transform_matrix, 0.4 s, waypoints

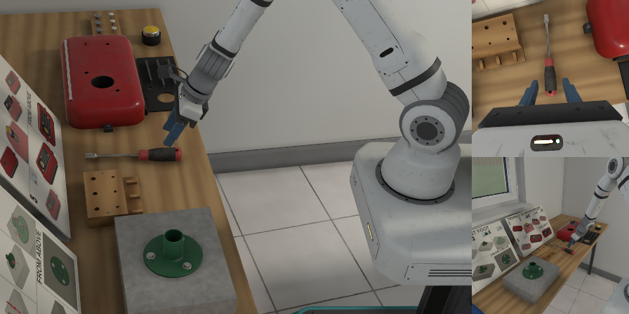R 573 -241 78, 44 1 -90, 3 -100 0, 49. Base. Camera 573 1061 1065, -10 -77 -63, -100 6 7
matrix: 0.898 0.029 0.440 0.573 0.026 -1.000 0.011 -0.241 0.440 0.002 -0.898 0.078; gripper: 0.049
base: 0.000 0.000 0.000

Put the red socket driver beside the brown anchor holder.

matrix: 0.898 0.029 0.439 0.518 0.026 -1.000 0.013 -0.214 0.439 0.000 -0.899 0.143; gripper: 0.080
